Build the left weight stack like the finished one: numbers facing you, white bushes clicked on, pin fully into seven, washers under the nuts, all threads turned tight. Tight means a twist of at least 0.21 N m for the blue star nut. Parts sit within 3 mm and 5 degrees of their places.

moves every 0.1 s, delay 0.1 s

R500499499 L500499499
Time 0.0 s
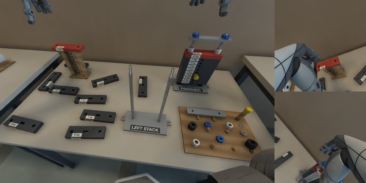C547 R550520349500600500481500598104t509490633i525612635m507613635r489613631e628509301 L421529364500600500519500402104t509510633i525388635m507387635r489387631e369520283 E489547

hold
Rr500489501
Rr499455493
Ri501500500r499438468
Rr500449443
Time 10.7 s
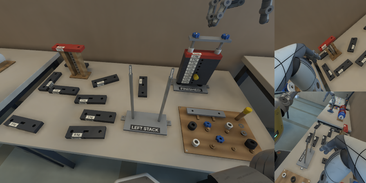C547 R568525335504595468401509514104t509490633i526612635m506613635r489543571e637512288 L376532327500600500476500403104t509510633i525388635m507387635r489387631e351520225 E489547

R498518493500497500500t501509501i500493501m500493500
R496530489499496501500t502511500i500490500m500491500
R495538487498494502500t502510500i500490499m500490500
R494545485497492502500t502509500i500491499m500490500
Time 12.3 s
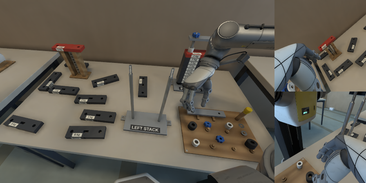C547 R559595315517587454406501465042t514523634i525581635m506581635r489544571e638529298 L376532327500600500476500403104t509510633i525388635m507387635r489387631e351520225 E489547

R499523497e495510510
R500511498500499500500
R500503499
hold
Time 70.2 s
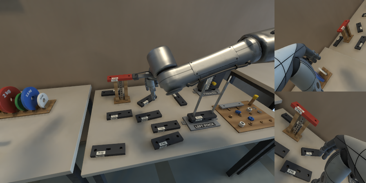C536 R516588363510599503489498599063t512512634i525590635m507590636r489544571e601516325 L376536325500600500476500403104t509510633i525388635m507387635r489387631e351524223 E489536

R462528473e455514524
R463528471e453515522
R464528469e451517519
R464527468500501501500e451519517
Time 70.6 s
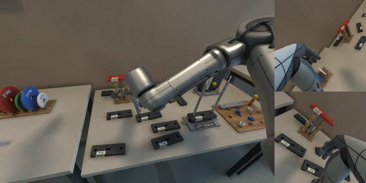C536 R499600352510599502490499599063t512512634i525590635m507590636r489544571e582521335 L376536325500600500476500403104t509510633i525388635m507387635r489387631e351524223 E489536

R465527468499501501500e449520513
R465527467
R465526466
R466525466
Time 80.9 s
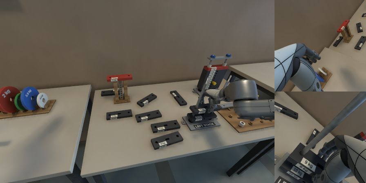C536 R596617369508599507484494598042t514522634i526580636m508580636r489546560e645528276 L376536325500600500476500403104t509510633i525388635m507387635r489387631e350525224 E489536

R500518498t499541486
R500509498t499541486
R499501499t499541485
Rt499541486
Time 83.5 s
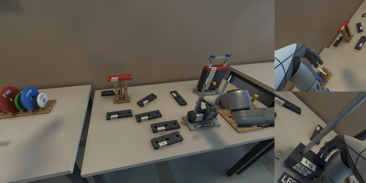C536 R596625369508599508484494598063t512511634i526590636m507591636r489544566e645531281 L376536325500600500476500403062t512487634i526409636m506409635r490456571e350525224 E489536

Ri500499500r500500504 Lr500500501
Rm500499500 Lr500500501
hold
L497500501500499500500
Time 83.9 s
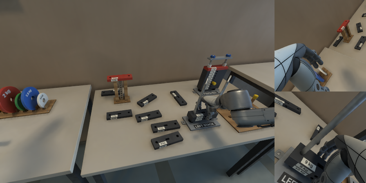C536 R596625369508599508484494598063t512511634i526590636m507590636r489543571e645531281 L376536325500600500476500403060t512487634i526410636m506411635r489456571e350525224 E489536

L490503505500497499500t500501500
Rt500501501 L481506511500494497500
L471509517499489495500e499503511
R499496499t500501500 L466511521499485494500e499504514
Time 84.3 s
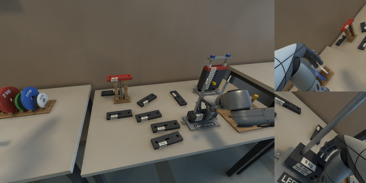C536 R596625369508599508484494598062t512512634i526590636m507590636r489543571e644531281 L370537328503600500482500402061t512488634i526410636m506410635r489456571e350526226 E489536

R499489499 L466511522500484494500e498508514
R500481499 L467512520500483494500
R500476499500499500500 L468511518501482494500
R500470499500497500500 L470510517501482494500
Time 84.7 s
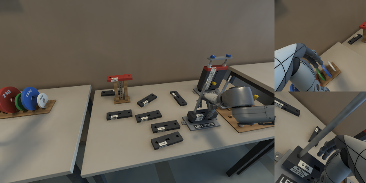C536 R596619369508599508483494598061t512512634i526590636m507590636r489543571e645530278 L355543338514599501508500400061t512488634i526410636m506410635r489456571e349529232 E489536

R500460499499495501500 L471509517502482493500
R499453499499493501500 L471510517502482493500
R499448499498491501500 L470510517503482494500
R498445499498490502500 L470510518503482494500
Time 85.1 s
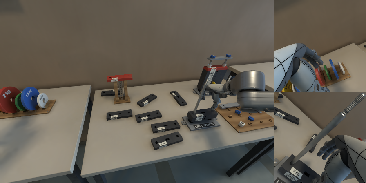C536 R596604369506600507476495597061t512512634i526590636m507590636r489543571e646527272 L344547345523597506530499405061t512488634i526410636m506410635r489456571e349532235 E489536

R496445498498489502500 L468511519503482494500
R494445497497488502500 L467512520504482495500
R492445497497487501500 L466512520504483496500
R489445496497487501500 L470510519503486496500
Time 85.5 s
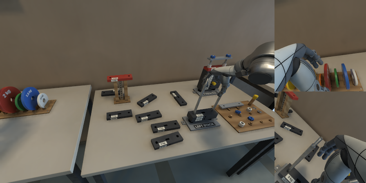C536 R593578368502600505458497591061t512512634i526590636m507590636r489543571e647523266 L329553355528594518555499417061t512488634i526410636m506410635r489456571e349536243 E489536

R487447495497488501500 L477507515503491497500
R484449495497490501500 L485505509502495499500
R482454494497492501500
R482462494498494501500 L499499500
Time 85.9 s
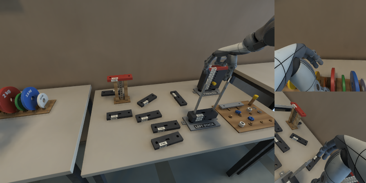C536 R587560366501600502446499584061t512512634i526590636m507590636r489543571e646521268 L322555360530593523562499422061t512488634i526410636m506410635r489456571e350539248 E489536

R485473495499496500500
R490484496499497500500
R496494498
hold
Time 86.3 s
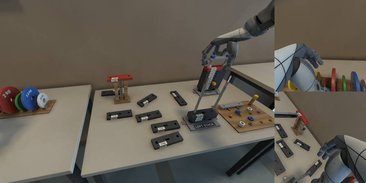C536 R582550365500600500441500581061t512512634i526590636m507590636r489543571e644519272 L322555360529593523562500422061t512488634i526410636m506410635r489456571e350539248 E489536

hold
hold
L500499499500499500500
hold
R501500499 L501499499
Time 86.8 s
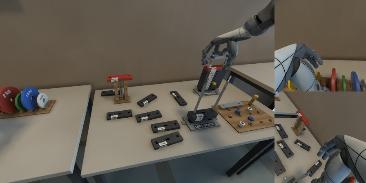C536 R582550365500600500441500581061t512512634i526590636m507590636r489543571e643519272 L322555360529593523563500422061t512488634i526410636m506410635r489456571e350539248 E489536

hold
R501500499
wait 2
B500500497
B501498488
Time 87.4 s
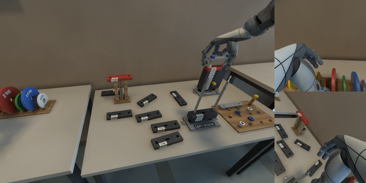C536 R582550365500600500441500581061t512512634i526590636m507590636r489543571e643519272 L322555360529593523563500422061t512488634i526410636m506410635r489456571e350539248 E489536

B502494474
B502489459
B503486446
B504483436
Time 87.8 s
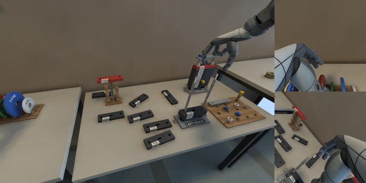C536 R582550365500600500441500581061t512512634i526590636m507590636r489543571e643519275 L323556360530593523563499422061t512488634i526410636m506410635r489456571e350539245 E489536

B504482429
B504481425
B504481424
B504481426
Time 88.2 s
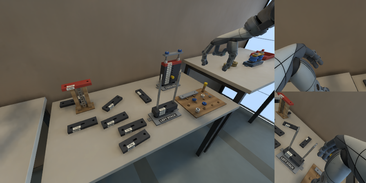C536 R582550365500600500441500581061t512512634i526590636m507590636r489543571e641519276 L322555360529593523563500422061t512488634i526410636m506410635r489456571e348539243 E489536

B503482432
B503485441
B503488453
B502492466
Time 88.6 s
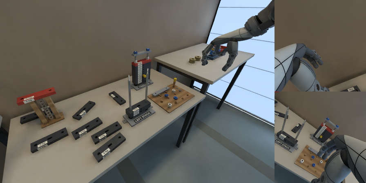C536 R582550365500600500441500581061t512512634i526590636m507590636r489543571e643519272 L322555360529593523563500422061t512488634i526410636m506410635r489456571e349539248 E489536

B501495481
hold
hold
hold
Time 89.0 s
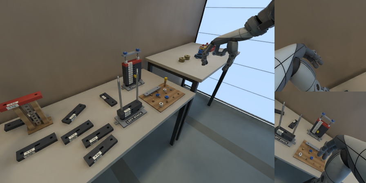C536 R582550365500600500441500581061t512512634i526590636m507590636r489543571e643519272 L322555360529593523563500422061t512488634i526410636m506410635r489456571e350539248 E489536

hold
hold
hold
R501499499
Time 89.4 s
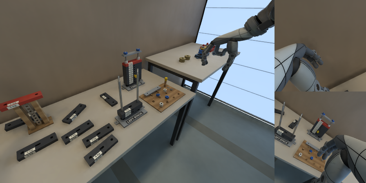C536 R582550365500600500441500581061t512512634i526590636m507590636r489543571e643519272 L322555360529593523563500422061t512488634i526410636m506410635r489456571e350539248 E489536

hold
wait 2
L501507499
L501517499
L500529498
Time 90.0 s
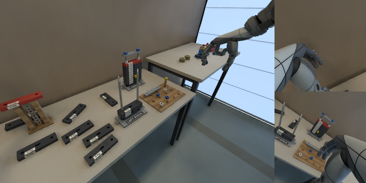C536 R582550365500600500441500581061t512512634i526590636m507590636r489543571e643519272 L322557360529593523563500422061t512488634i526410636m506410635r489456571e350539248 E489536

L499538498
L499546498
L500550499
L500551499
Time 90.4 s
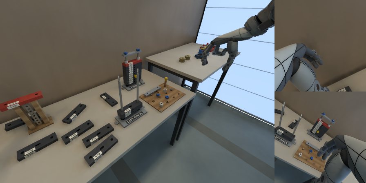C536 R582550365500600500441500581061t512512634i526590636m507590636r489543571e643519272 L322577360529593523563500422061t512488634i526410636m506410635r489456571e348546244 E489536

L500551498
L500551498e499516497
L500551498
L499551499
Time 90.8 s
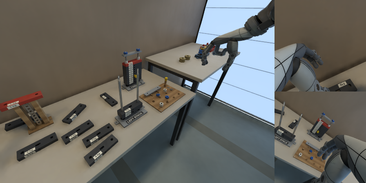C536 R582550365500600500441500581061t512512634i526590636m507590636r489543571e643518272 L322596360529593523563500422061t512488634i526410636m506410635r489456571e347551242 E489536

L500550498
L500547498501500500500
L500541498
L500531499
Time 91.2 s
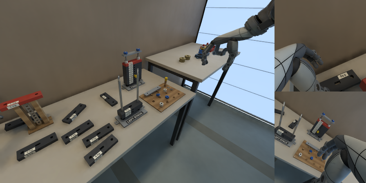C536 R582550365500600500441500581061t512512634i526590636m507590636r489543571e643519272 L321616359529593524563500422061t512488634i526410636m506410635r489456571e348560242 E489536

L500521499
L500510499
hold
hold
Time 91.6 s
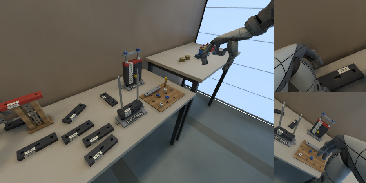C536 R582550365500600500441500581061t512512634i526590636m507590636r489543571e643519272 L321625359529593524563500422061t512488634i526410636m506410635r489456571e348565243 E489536

L501499499
L501500499t500498500i500501500m500502500
L501507499t500496500
L501514500t501487499i500505499m500506499r500500498
L500522500t500499500i500500499m500501500r500501500
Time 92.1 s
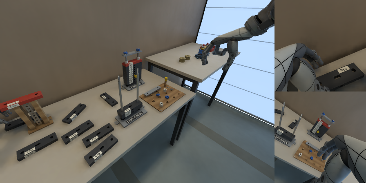C536 R582550365500600500441500581061t512512634i526590636m507590636r489543571e643519273 L321628360529593524563500422054t513483634i526412636m506413635r489456571e348567243 E489536

L500526500t499503500i500500499r500500501
L501524499i500499500r500500501
L500517499
L500508499
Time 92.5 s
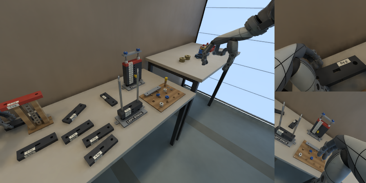C536 R582550365500600500441500581061t512512634i526590636m507590636r489543571e643519272 L321637360529593524563500422056t513485634i526412635m506413635r489457571e349571244 E489536

L501502499
L501500499m500499500
hold
L501500499499500500500t500498500i500502500m500501500
Lt501495500i500505500m500504500
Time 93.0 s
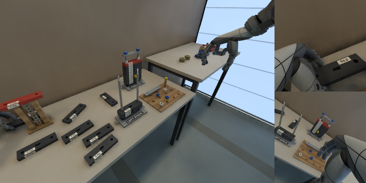C536 R582550365500600500441500581061t512512634i526590636m507590636r489543571e643519273 L321638360529593524563500422057t513486634i526412635m507413635r489457571e350573245 E489536

hold
Lt501496500i500505500m500504500
Lt500501500i500504500m500504500
Li500499500m500504500
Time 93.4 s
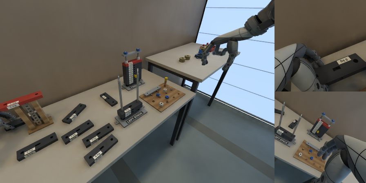C536 R582550365500600500441500581061t512512634i526590636m507590636r489543571e643519273 L321638360529593523563500422049t513482634i526418635m507417635r489457571e350573245 E489536

Lm500504500
Lt500492499i500504500m500502500
Lt502476495i499512498m499510497r500500497
Lt504462489i498519496m499517495
L500498499t504460487i498521495m499520494r500500497
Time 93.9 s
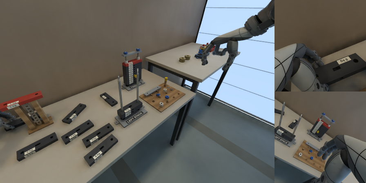C536 R582550365500600500441500581061t512512634i526590636m507590636r489543571e643519273 L321638360529593523563500422045t514479634i526419635m507418634r489457570e350573245 E489536

L500491499t504459486i498522495m499521494r500500497e499493503
L500483499t504459486r500500497
L500473500t504459486r500500497
L501466499t504458485r500499497
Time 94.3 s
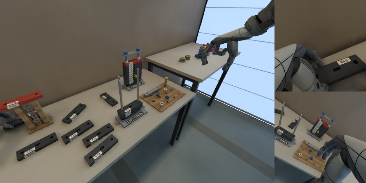C536 R582550365500600500441500581061t512512634i526590636m507590636r489543571e644519272 L322635359529593523563499422044t514479634i526420635m506420635r489457566e350570244 E489536

L501455499t504458485r500499497
L500452498t504457484i497521494m500526490r500499497
L500464499t504457484
L501483499t503462486i499510497m500532488r500499498
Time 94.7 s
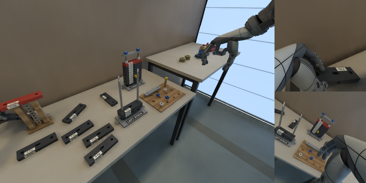C536 R582550365500600500441500581061t512512634i526590636m507590636r489543571e644519272 L321618359529593523563500422028t515472633i523442630m506413637r489455562e348562242 E489536

Lt502466487i500501500m499535487
Lt502466487r500498499
L501497498501499500500t502465487
L501497497501497500500t502465487
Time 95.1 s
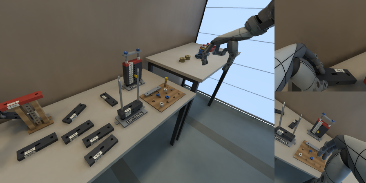C536 R582550365500600500441500581061t512512634i526590636m507590636r489543571e644519272 L322618359529593523563500422028t515473634i523443629m504414637r489453560e348562242 E489536

L500498494500494500500t502465487
L501499491500490500500t501465486
L502500488500487500500t501465486m502534487
L503500487500485501500t501465486
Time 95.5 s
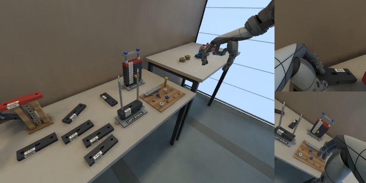C536 R582550365500600500441500581061t512512634i526590636m507590636r489543571e644519272 L321619357527593526571499429028t515473634i523443629m504414637r489453560e347561240 E489536

L503501485500484501500t500465487
L504501485500484500500t500465487
L505501485500484499500t500465487
L506501485501484500500t500465486
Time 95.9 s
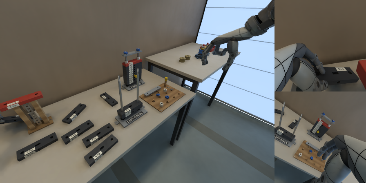C536 R582550365500600500441500581061t512512634i526590636m507590636r489543571e644519272 L323621351519593532586500449028t515473634i523443629m507414637r489453560e347562233 E489536

L507502485500483500500t500465486
L508501485500483500500t500465486e500502497
L509501485500484500500t500464486i500501500e500501499
L510502484500484500500t500464486e500502500
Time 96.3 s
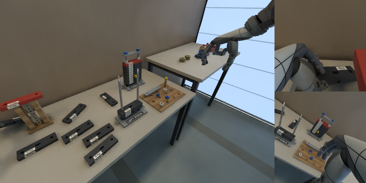C536 R582550365500600500441500581061t512512634i526590636m507590636r489543571e644519272 L325623346510593536596500471028t515473634i523444629m507414637r489453560e346563231 E489536

L511503483500484500500t499464486
L511504484500484500500t499464486
L512505484499484500500t499464486
L513506484499484499500t499464486
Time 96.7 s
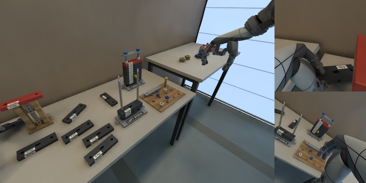C536 R582550365500600500441500581061t512512634i526590636m507590636r489543571e644519272 L329625339502593538600501494028t515473634i523444629m507414637r489453560e346565230 E489536

L514506483499484499500t499464486m499535486
L515506483499483500500t499464486
L516506483499483500500t499464486
L517507483499484499500t499464486i500499501
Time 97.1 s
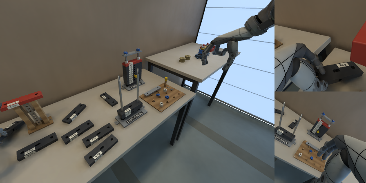C536 R582550365500600500441500581061t512512634i526590636m507590636r489543571e644519272 L334628333492592537598501518028t515473634i523444629m508414637r489453560e347570232 E489536

L517508483499485499500t499464486
L516508485499487499500t498464486
L515507486499490499500t498464486
L514506487t498464486e501504501
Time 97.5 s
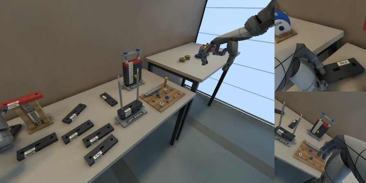C536 R582550365500600500441500581061t512512634i526590636m507590636r489543571e643519272 L340632327486593535593500536011t517461631i523443630m508424634r489453560e348575233 E489536

L515506487t503470486i500505498m498523492e501503500
L512508489t501482492i499511497m499503503e501504499
L508508492t496518508i501491504m500486510r500503511e501505499
L504504496t497516508i501495503m501489508e501503501
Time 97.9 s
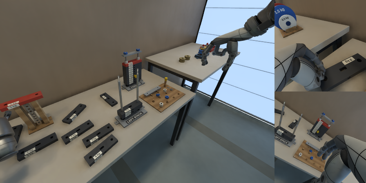C536 R582550365500600500441500581061t512512634i526590636m507590636r489543571e643519273 L344635323486593535593500537000t520447627i525439633m506445628r489453561e348576233 E489536

Lt498510506i501499502m501495506e501503502
Lt500498502
L499500499500500500500i500505500m500499504
Lt501495500i500505500m500500503
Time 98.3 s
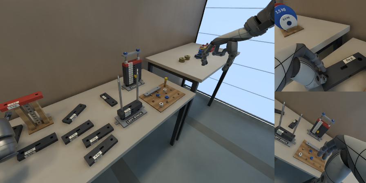C536 R582550365500600500441500581061t512512634i526590636m507590636r489543571e643519273 L345635322486593535593500537003t517459635i526436636m507443633r489456571e348576232 E489536

L500501500t501496500i500505500m500501502
Li500506500m500502502
Lt501492497i499505498m500501500
Lt502479491i497510495m500507496r500500498
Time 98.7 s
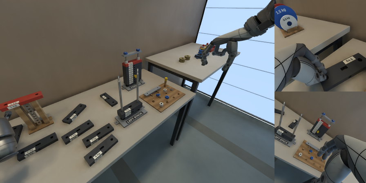C536 R582550365500600500441500581061t512512634i526590636m507590636r489543571e643519273 L345634322486593535593500537000t518454635i526443636m506445634r489456571e348576232 E489536

L500497500t501487494i498503498m500501498
L500489499t497511500i501487501m500484502r500501500
L500482499500501500500t495532501i501477501m500473502
L500479499500502500500t494536501i502476500m500471501r500500502
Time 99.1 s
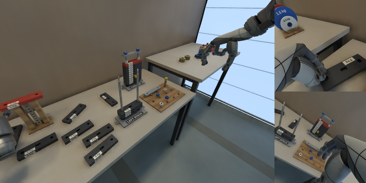C536 R582550365500600500441500581061t512512634i526590636m507590636r489543571e643519273 L345631322486593535593500537017t516464634i526431636m507430635r489457570e348574232 E489536

L499484501499506500500i499480499m500480500
L498491502498511499500
L497495503498515499500
L496496502498517499500
